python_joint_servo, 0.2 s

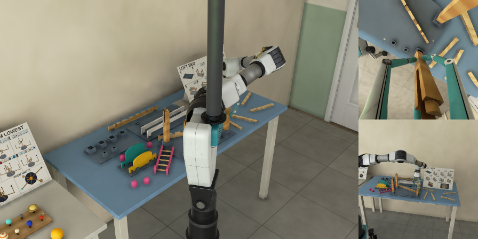R joints 70 130 -104 81 -69 62 -117, 26 -765 122, 0 1 -100, -49 -87 0, 20, tips 0 -11 199, 17 9 201, -16 9 200. Torso joints 377. Base. Camera -216 1224 1296, 21 -83 -52, -97 -25 0
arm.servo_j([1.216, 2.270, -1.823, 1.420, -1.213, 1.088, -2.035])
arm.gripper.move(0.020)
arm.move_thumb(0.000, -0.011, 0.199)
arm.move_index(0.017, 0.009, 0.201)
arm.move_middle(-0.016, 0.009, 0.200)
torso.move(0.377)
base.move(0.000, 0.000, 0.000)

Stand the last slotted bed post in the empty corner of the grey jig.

arm.servo_j([1.224, 2.262, -1.840, 1.416, -1.214, 1.075, -2.035])
arm.gripper.move(0.004)
arm.move_thumb(0.000, -0.009, 0.197)
arm.move_index(0.004, 0.005, 0.198)
arm.move_middle(-0.003, 0.006, 0.196)
